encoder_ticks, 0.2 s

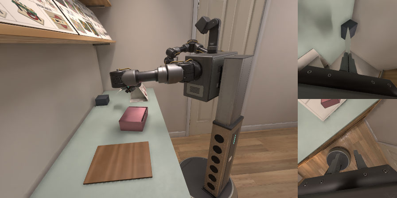R joints 111 14 -108 99 -68 13 -36, 538 -84 181, 9 9 -99, 53 -85 -4, 40. L joints 86 54 -94 115 -45 -64 62, 657 352 189, 88 18 -43, 35 35 87, 0. Torso joints 753. Base. Camera -411 919 552, 72 -58 -37, -64 -77 -5
3308,2213,818,3176,1272,2200,1637,40,3022,2663,976,3357,1534,1323,2758,0,753,0,0,2048

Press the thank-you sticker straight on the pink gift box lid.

3308,2212,818,3175,1272,2201,1636,40,3022,2661,977,3357,1530,1323,2761,0,753,0,0,2048
